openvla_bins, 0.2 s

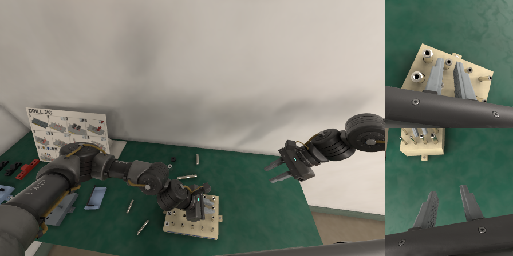R 294 173 553, -57 59 56, -8 -73 68, 36. L 72 317 585, 66 50 57, 4 72 -69, 18. Base. Camera 727, 0 -68 -73

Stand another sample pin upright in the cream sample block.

100 125 149 118 157 142 83 113 117 117 139 137 138 41 128 128 128
